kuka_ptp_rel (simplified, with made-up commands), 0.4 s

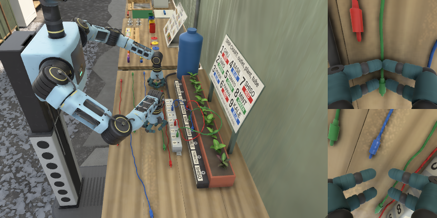R joints 50 20 -76 85 54 -85 34, 443 -44 27, -1 2 -100, 89 46 0, 17, tips 19 -17 109, 19 17 109, -19 17 109, -19 -17 109. L joints 45 55 -67 70 73 -67 13, 484 403 -7, 0 -2 -100, -100 1 0, 0, tips 19 6 109, 19 -8 109, -19 -12 108, -19 12 108. Torso joints 789. Base. Camera 376 -958 926, 9 77 -63, 100 -9 3

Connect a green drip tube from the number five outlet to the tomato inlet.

L: PTP_REL {A1 1.00, A2 2.42, A3 1.03, A4 4.06, A5 0.35, A6 -2.73, A7 1.41}
L: SET_index({index_x 0.0, index_y 1.2, index_z 0.4})
